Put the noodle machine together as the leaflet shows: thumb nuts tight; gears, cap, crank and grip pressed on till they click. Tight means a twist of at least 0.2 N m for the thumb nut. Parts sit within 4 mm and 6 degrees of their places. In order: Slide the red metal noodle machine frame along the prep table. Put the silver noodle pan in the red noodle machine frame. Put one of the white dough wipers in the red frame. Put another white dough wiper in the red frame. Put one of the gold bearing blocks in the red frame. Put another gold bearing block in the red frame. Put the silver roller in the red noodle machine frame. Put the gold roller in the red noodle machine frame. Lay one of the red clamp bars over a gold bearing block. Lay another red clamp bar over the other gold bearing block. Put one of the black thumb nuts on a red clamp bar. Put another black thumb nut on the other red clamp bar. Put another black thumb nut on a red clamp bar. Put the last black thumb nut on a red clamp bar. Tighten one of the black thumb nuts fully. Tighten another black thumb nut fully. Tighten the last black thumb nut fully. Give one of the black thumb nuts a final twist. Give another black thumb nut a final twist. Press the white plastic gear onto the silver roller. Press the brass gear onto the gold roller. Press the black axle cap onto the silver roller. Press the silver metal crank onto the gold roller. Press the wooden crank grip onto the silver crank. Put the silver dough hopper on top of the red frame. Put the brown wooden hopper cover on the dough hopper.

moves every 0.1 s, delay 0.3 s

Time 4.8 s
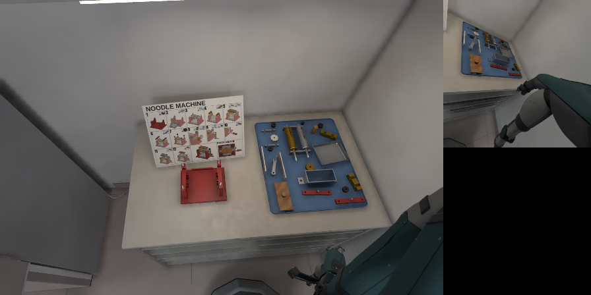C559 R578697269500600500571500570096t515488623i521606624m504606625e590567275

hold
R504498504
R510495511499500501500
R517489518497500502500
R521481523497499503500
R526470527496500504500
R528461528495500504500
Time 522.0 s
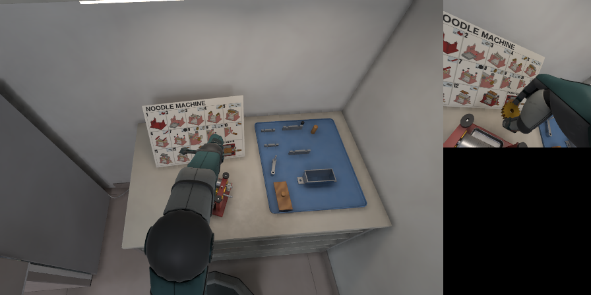C559 R488700369481598507534500594022t515515624i515561626m507545564e485595267

B500500583
B500500585
B500500585
B500500584
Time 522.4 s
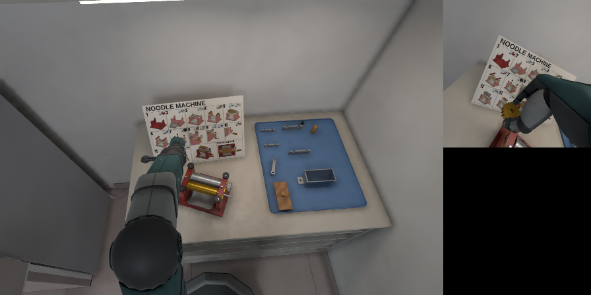C559 R452700363479598503512500599022t515515624i515561626m507545564e472595264

R500499499 B500500581
B500500578
B500500573
R500500500 B500500567
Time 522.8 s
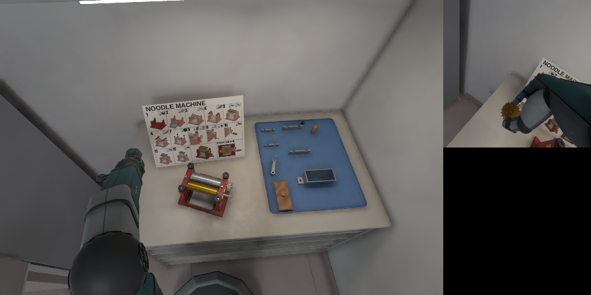C559 R417700349479598498487500599022t515515624i515561626m507545564e461595257

B500500561
B500500554
B500500545
B500500536
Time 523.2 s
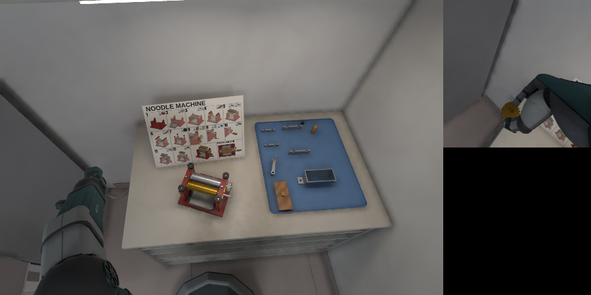C559 R391700330480598494467500594022t515515624i515561626m507545564e453595250

R500500501 B500500527
B500500518
R501499501
B496500502
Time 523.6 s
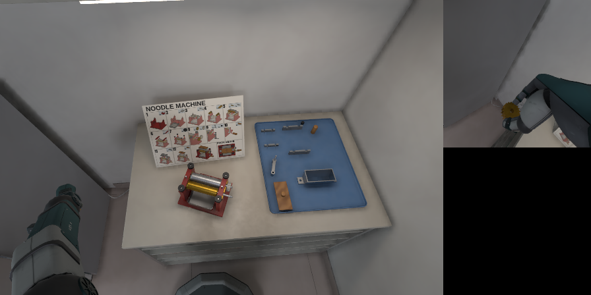C559 R376700316481598491455500589022t515515624i515561626m507545564e449595245

B488500499
B478500499
B468500499
B460500500
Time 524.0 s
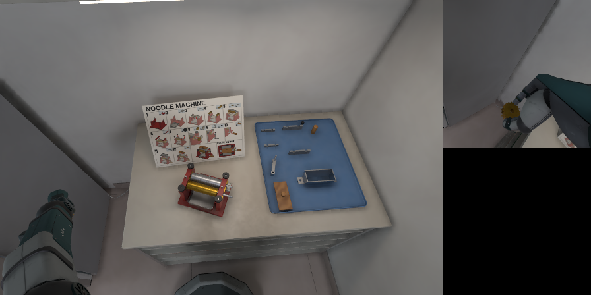C559 R376700314482598491454500589022t515515624i515561626m507545564e451595244

B452500500
B445500500
B439500500
B434500500
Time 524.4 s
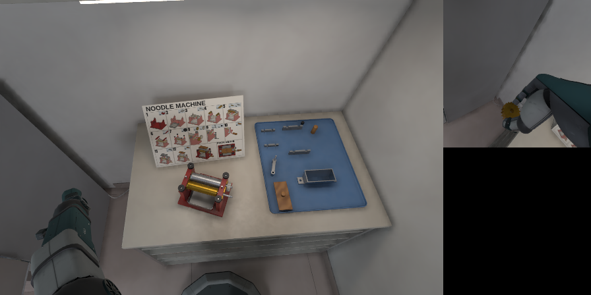C559 R390700316482598491454500589022t515515624i515561626m507545564e466595245

B430500500
B428500500
Rt503521496m500500499 B428500500
B428500500
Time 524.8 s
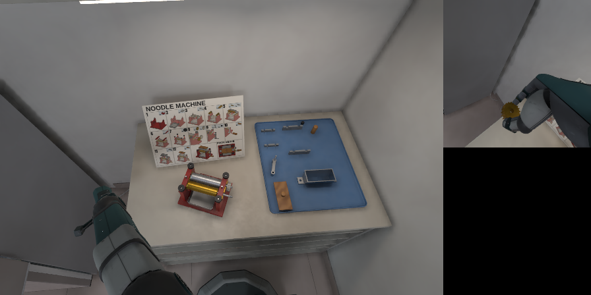C559 R416700317482598491454500589022t515515624i515561626m507545564e493595247

B430500500
B433500500
B438500500
B444500501
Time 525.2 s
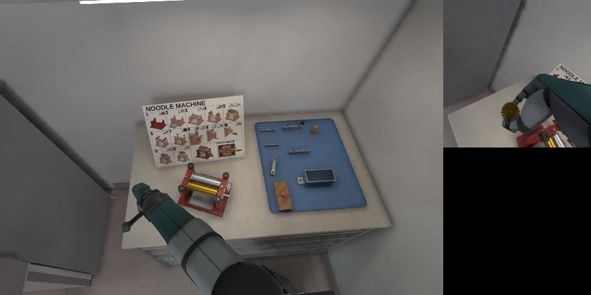C559 R446700319481598491454500589022t516515624i515561626m507545563e523595249

B450500501
B457500500
B466500500
B476500500
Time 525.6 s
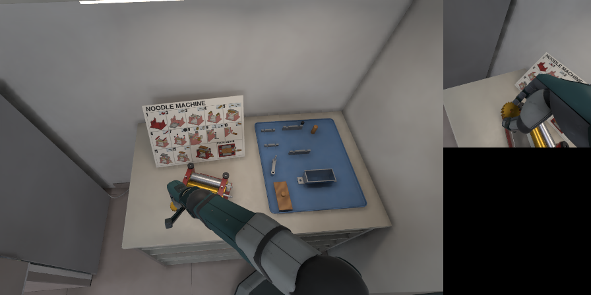C559 R474700321481598491454499589022t516515624i515561626m507545563e547595251

B486500500
B495500499
B499500494
B500500485
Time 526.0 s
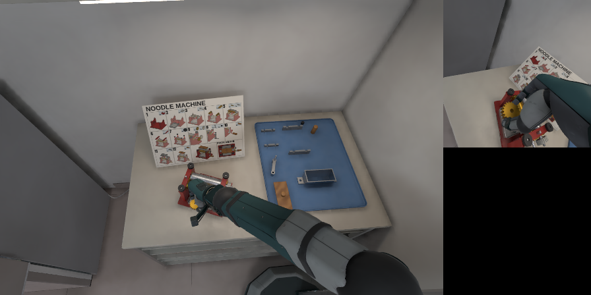C559 R484699321481598491454499589022t516515624i515561626m507545563e558595251

B500500474
R502500501 B501500464
B501500456
B500500448
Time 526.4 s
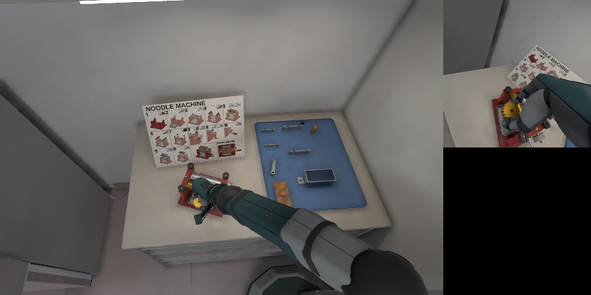C559 R488700325481598491456500590022t516515624i515561626m507545563e559595253

B500500440
R501499500 B500500433
B500500428
Rt501521496 B500500423
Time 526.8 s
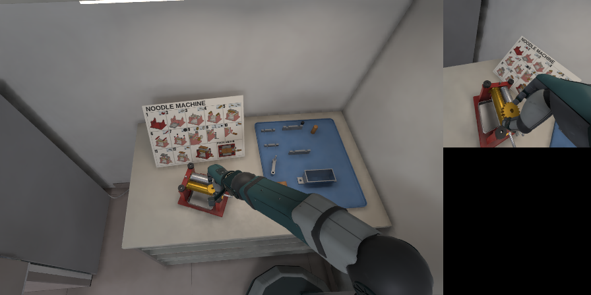C559 R503700339480598494469500595022t516515624i515561626m507545563e565595259

R501499501 B500500419
B500500416
R501500500 B500500415
B500500415
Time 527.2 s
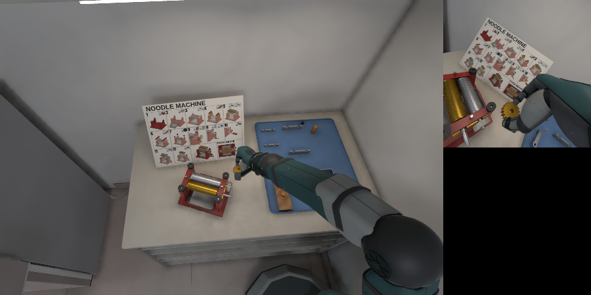C559 R530700358480598498490500599022t516515624i515561626m507545563e574595266

B500500416
R500499500500500500500 B500500418
B500500421
B500500426
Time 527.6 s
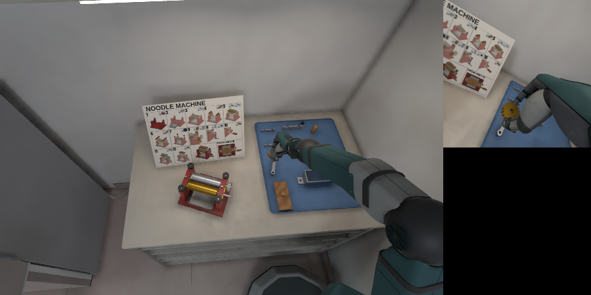C559 R566700371480598503514500599022t515515624i515561626m507545563e586595272

B500500431
B500500437
R500500500 B500500444
B500500453
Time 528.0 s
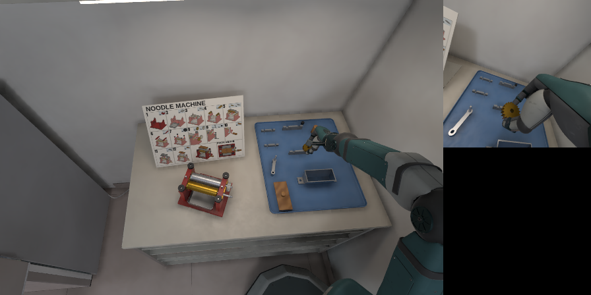C559 R601700376481598508536500593022t515515624i515561626m507545563e598595274

B500500462
R499499500 B500500471
B500500480
B500500490
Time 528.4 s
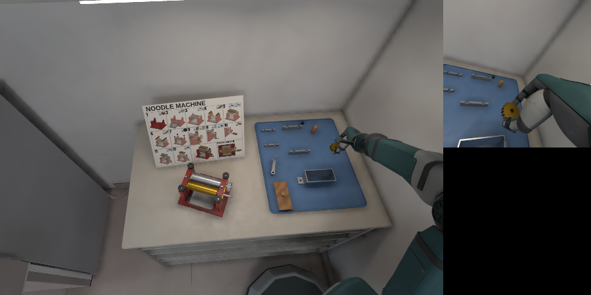C559 R625700374482598511550500587022t515515624i515561626m507545563e606595275

R499500500
hold
hold
hold
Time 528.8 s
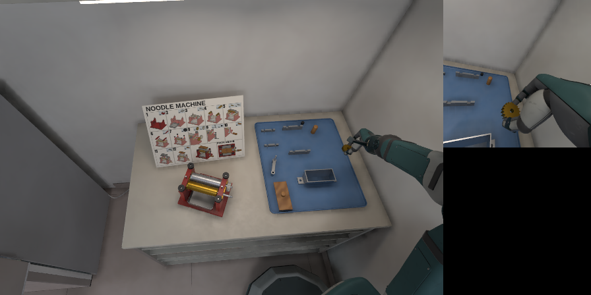C559 R632700373483598512554500584022t515515624i515561626m507545563e608595274

R491502499504506505500
R481505497508511510500
R470508495510512512500
R462510494510510513500
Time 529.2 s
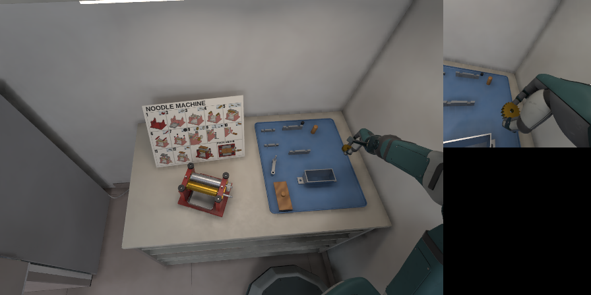C559 R632700373482598512555499584022t515515624i515561626m507545563e607595274

R452512492510509515500
R445515489511508517500
R439517485511508519500
R436519482511507521500
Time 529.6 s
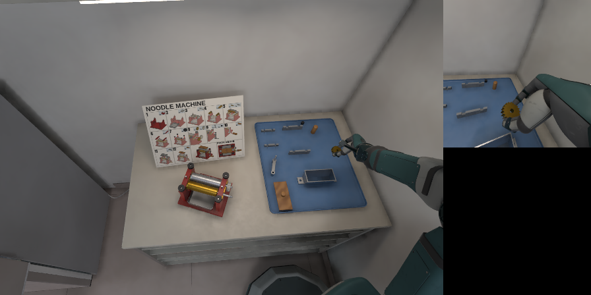C559 R618703372469590529568500574022t515515624i515561626m507545563e603594273

R434519479510505523500
R434520476508504523500
R435520473507503524500
R436521471506502526500
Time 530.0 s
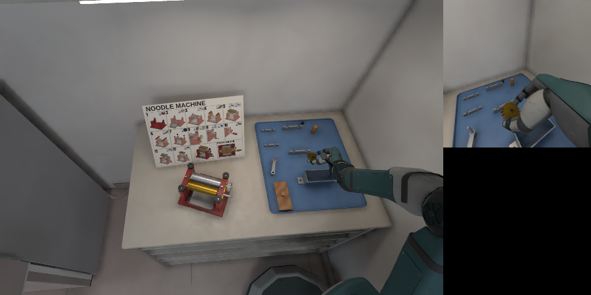C559 R593710366450573547574508567022t515516624i515561626m507545563e596595277

R437521468505500527500
R438521466503499527500
R440522464501498528500
R442521464500497529500
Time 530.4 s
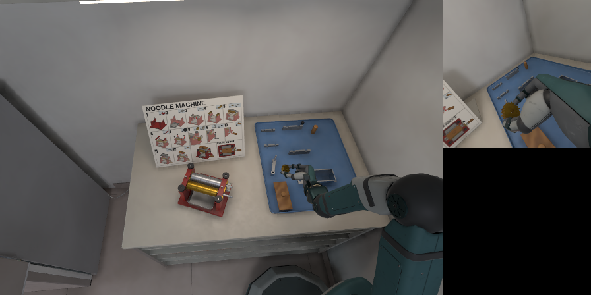C559 R567717355431546555571528565022t515516624i515561626m507545563e584603287

R447519466498497528500
R452517471497496526500
R458514478496497524500
R464511485495497520500
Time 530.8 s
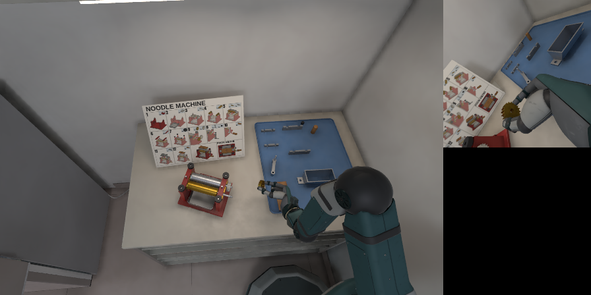C559 R543724341417515554553552567022t515516624i515561626m507545563e567618295

R472506493496497513500
R479502500498498507500
R488500502
hold
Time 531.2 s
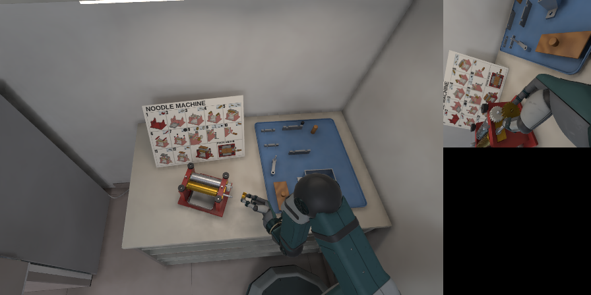C559 R526728332414490550530570565022t515516624i515561626m507545563e554628296

hold
hold
R495500501500499501500
R491501503500499503500
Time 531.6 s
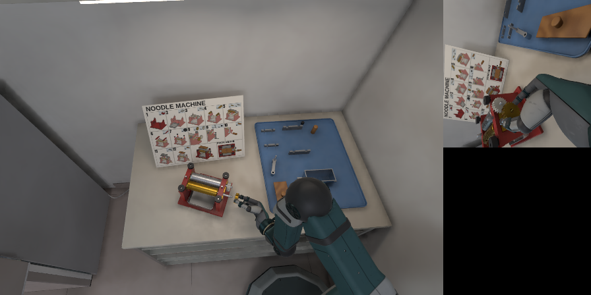C559 R523728333414488549527571564022t515516624i515561626m507545563e553628295

R490501503499499503500
R493500503
R496499501
hold
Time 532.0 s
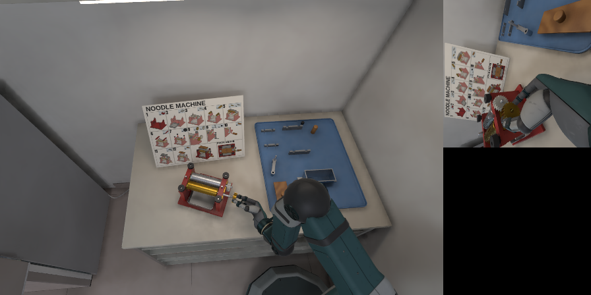C559 R520729334414486549525572564022t515516624i515561626m507545563e551629295

R499500500
hold
hold
R496500501499500500500
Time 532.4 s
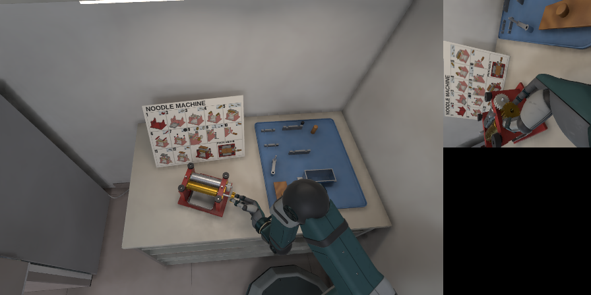C559 R519729334414486549524573564022t515516624i515561626m507545563e551629295

R492500503498499501500
R490500504498499501500
R490500503498499501500
R490500503498499500500
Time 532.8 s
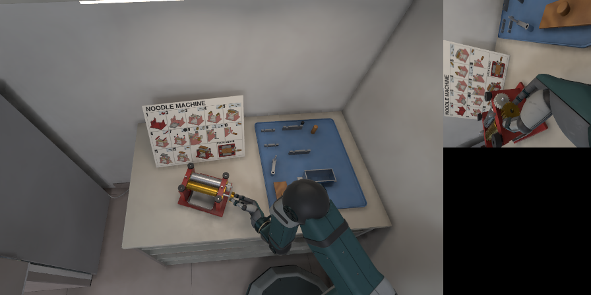C559 R517729335414486548524574563022t515516624i515561626m507545563e551628294

R489500504498499500500
R489500504498499501500
R491500503
R494500502
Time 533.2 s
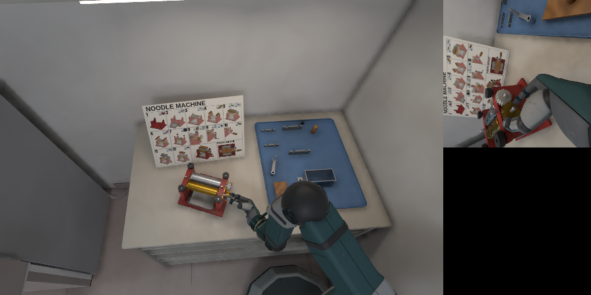C559 R513729336413487547522576561022t515516624i515561626m507545563e550627293

R495500502
R498500501
R502500500501500499500
R504500500
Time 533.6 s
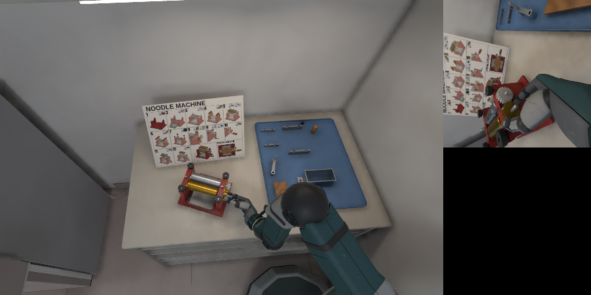C559 R512729336413487547521577561022t516516624i515561626m507545563e549627292

R505500499
R504500499501500500500t500521496
R503500500
R502500500500500500500
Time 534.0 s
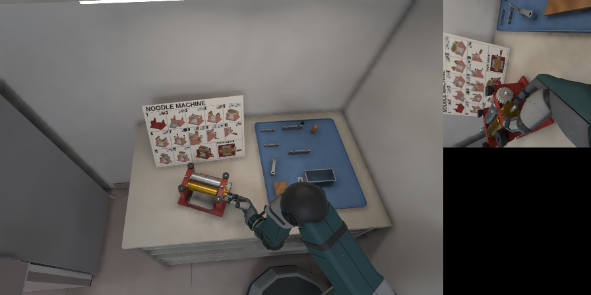C559 R512729336413487547522576561022t516516624i515561626m507545563e549627292

hold
Rt501516498i503484495
Rt500505500i501495499
Rt500499500i500501500
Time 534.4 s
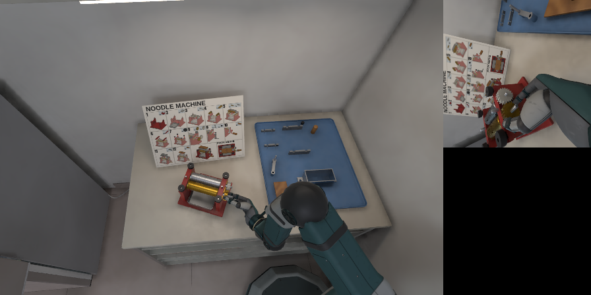C559 R513729336413487547522576562022t515515624i515561626m507545563e549627293

Rt500497500i499503500
Rt500495499i499505499
Rt501485499i500525498m500499505
Rt501488500i500522499m500499504
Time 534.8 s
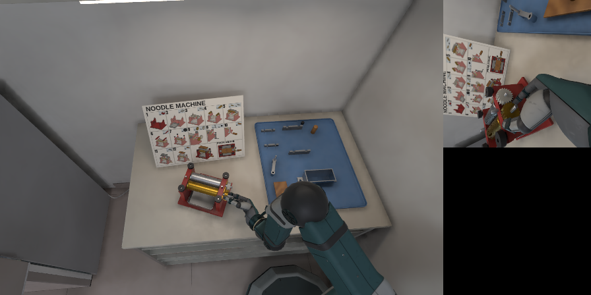C559 R513729336413487548522576562026t514513624i515563626m507545563e550627293

R500500499t500496501i500515500m500499509
Rt500506500
R503500499t500508500m500500506
R507500498500501499500
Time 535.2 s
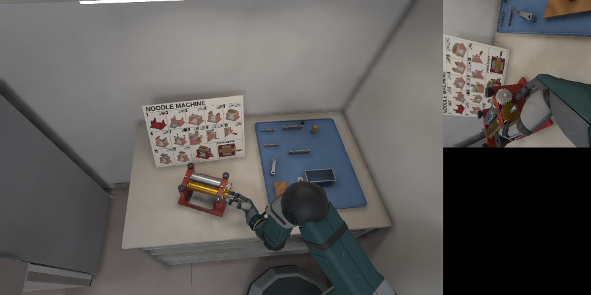C559 R513729336413487547522576562047t515502624i515585625m507543570e550627293

R511500496
R512499496501501499500
R508500498501501500500
R504500499
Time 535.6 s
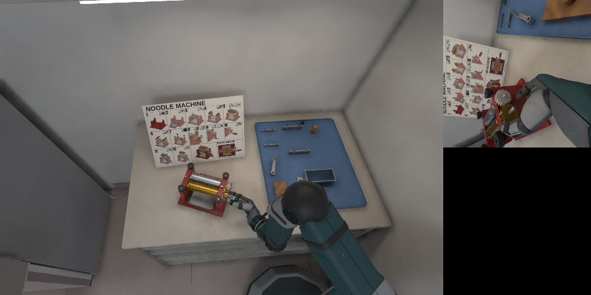C559 R516729335413488548524575562040t515509624i515585626m507543574e550627293

R501500500
hold
R501499501501500498500t500505500i500495500
R507492503506498489500t500511500i500489500
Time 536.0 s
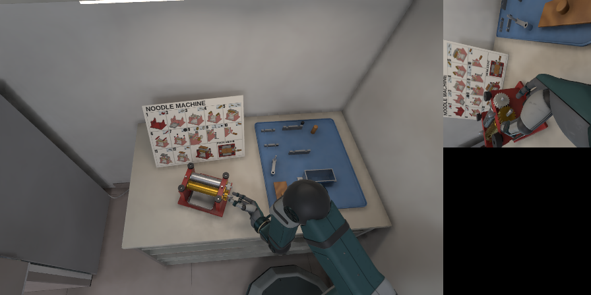C559 R518729334414487549524575562040t515509624i515585626m507543574e551628294

R513485507512495478500t500511500i500488500
R518482518516494470500t500510500i500488500
R520484530516494466500t500509500i500494500
R522486540515494464500t500499500
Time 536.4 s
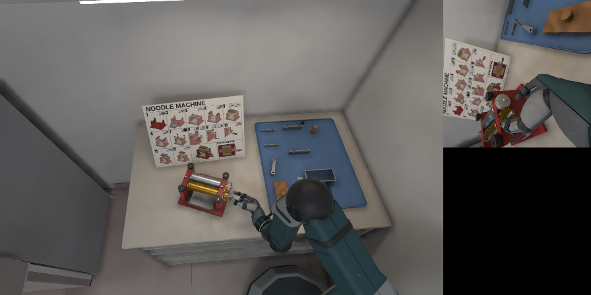C559 R521726336411497545533565569027t515517624i515575626m507543574e554623293

R524488546515494464500t500505499i501491498m500500499
R527490549513493464500t500501500i500497500m499500500
R529492552511493463500t501509498i501491498m500500499
R532493553510492463500t500501501i500503501m500500501
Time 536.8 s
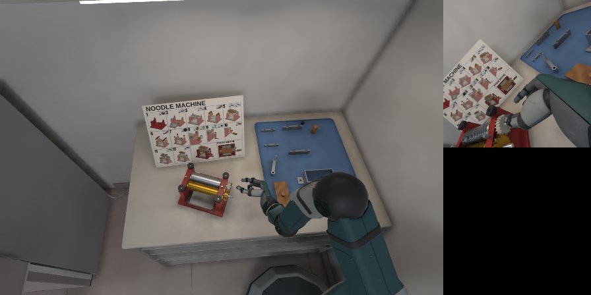C559 R529721350414532540549526583018t515522624i515568625m507543574e566613292

R535495554509491463500
R539497555507491463500
R542498555506490464500
R545500555505489464500
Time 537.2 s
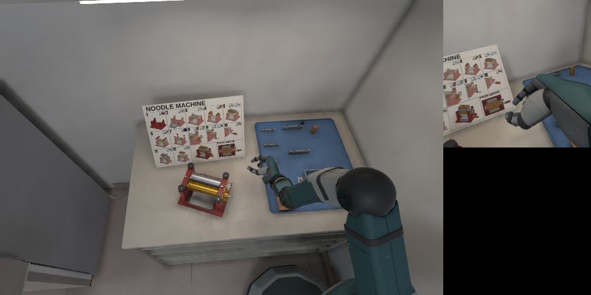C559 R542720372436566539542488590013t515526624i516566625m507543574e576610293

R547502554503489464500
R549504552502488465500
R551505550501488465500
R553507548501487466500
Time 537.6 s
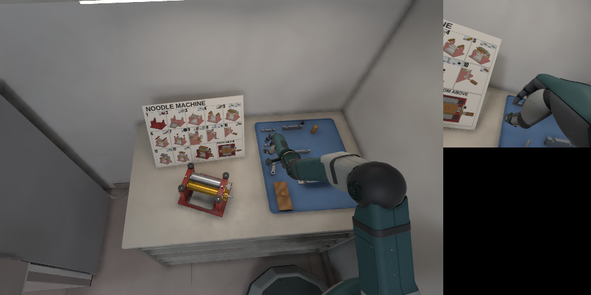C559 R563721398476590536511465593015t515525625i516567626m507543574e584614298

R554510546500486466500
R554513544499486467500
R553515541498486468500
R549518537497486471500
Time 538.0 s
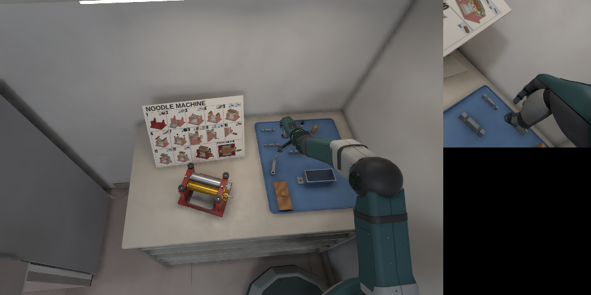C559 R583724415510593535480467592015t515525625i516567626m507543574e591624306

R543520533497486473500
R533521527498487477500
R525521522498489481500
R515520516499492487500
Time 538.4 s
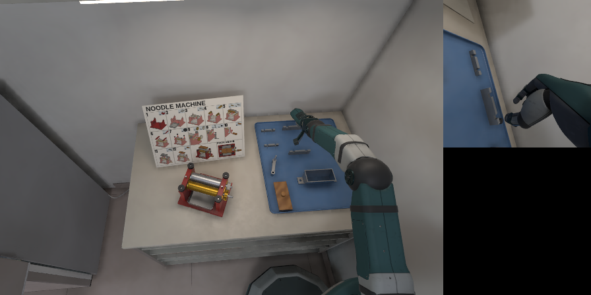C559 R604730431540584537451486586015t515525625i516567626m507543574e597641314

R508518511500495492500
R503511505
R501504501500499499500
hold
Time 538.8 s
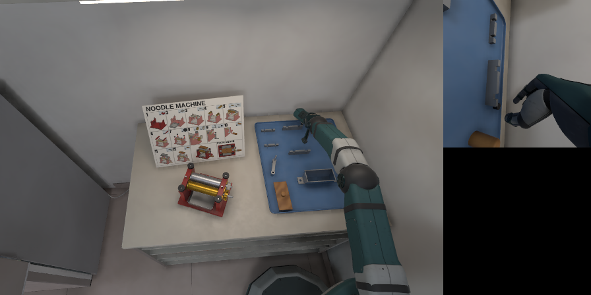C559 R612738439552575540439499580015t515525625i516567626m507543574e600657317

R500500500
hold
R500501500
R501508502501500500500
R502515503
R503518504
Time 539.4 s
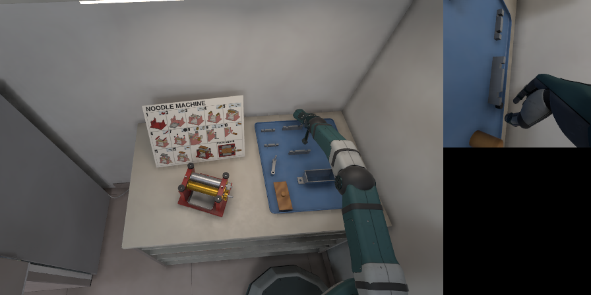C559 R613739439552575541439500579015t515525625i516567626m507543574e600659317

R504515503500500499500
R504509500
R503503498
R502500497
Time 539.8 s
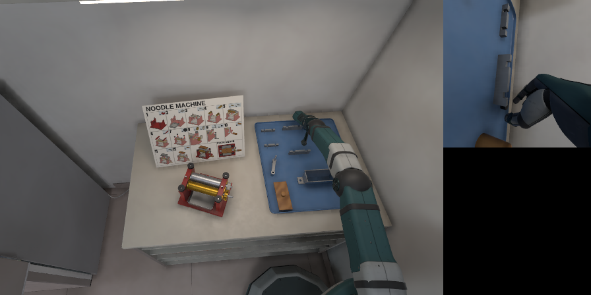C559 R613745440553574541439499579015t515525625i516567626m507543574e600667318

R502500496
R503500496
R503500496500501500500
R502500496
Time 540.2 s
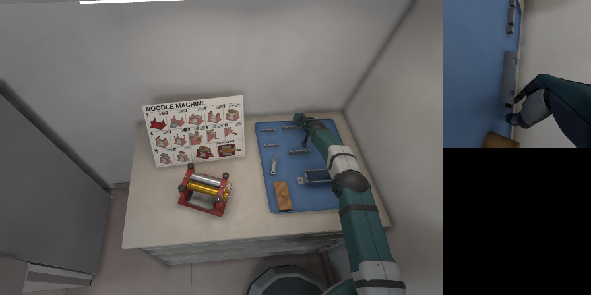C559 R615746439553574541439500579015t515525625i516567626m507543574e601666318

R502500497
hold
R501500499
R499500501
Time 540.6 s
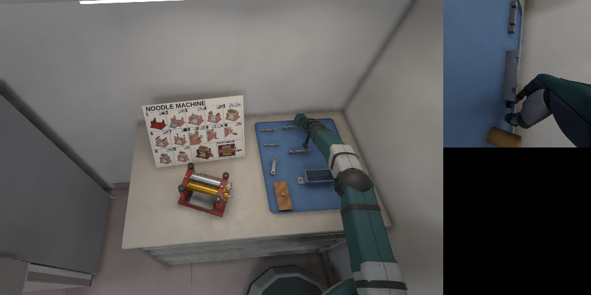C559 R616746438553574541440500580015t515525625i516567626m507543574e601663318

R498500503
R497502503
R498503503
R499504501500500500500
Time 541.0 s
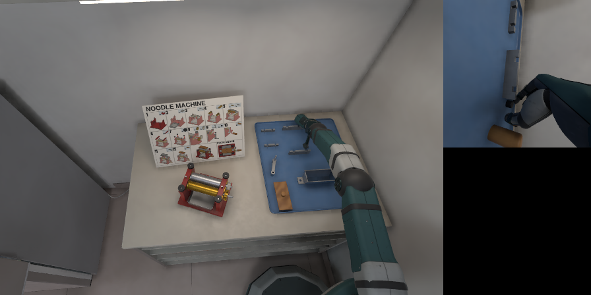C559 R616746438553574541440500580015t515525625i516567626m507543574e601664318

R499504500
hold
hold
R500500500
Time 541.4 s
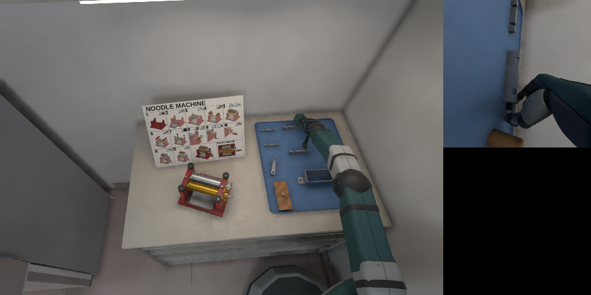C559 R615748439553574541440500580015t515525625i516567626m507543574e601666318

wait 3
R499500499t500507500i500494500
hold
Rt500507500i500494500
Rt500506500i500493500
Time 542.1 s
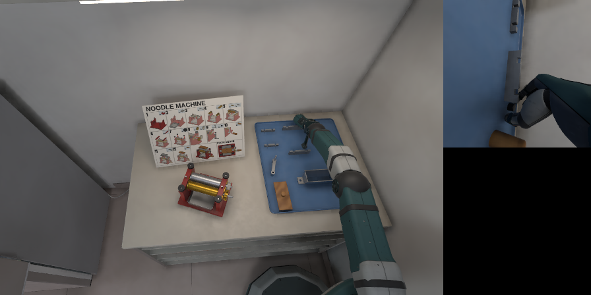C559 R615748438553574541439500580011t515528625i516565626m507543574e601666318

Rt500506500i501494500
Rt500505498i501495498
Rt501512496i502489496m500500498
Rt502518493i503483493m500500497
